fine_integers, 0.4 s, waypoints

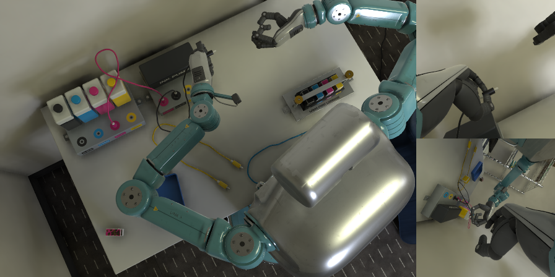R 495 -187 277, 88 38 -28, -40 92 0, 10, tips 17 29 106, 17 65 108, 6 44 74. L 545 -53 206, 39 -55 -74, -80 20 -57, 2, tips 17 -35 106, 18 -57 108, 6 -45 63. Base. Camera 184 260 1407, 14 -12 -98, -67 -74 0
49484,-18692,27712,-3809,18281,2827,1048,1718,2897,10604,1745,6517,10777,621,4373,7431,54463,-5328,20588,-16286,24198,-11263,151,1734,-3458,10599,1835,-5712,10832,646,-4505,6283,0,0,0

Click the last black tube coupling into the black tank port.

49482,-18684,27726,-3807,18280,2815,1073,1712,2894,10604,1744,6531,10764,615,4403,7424,56256,2832,25719,-12665,23598,-10709,12,1833,-4308,10148,2041,-4764,10283,645,-4505,6184,2,1,0
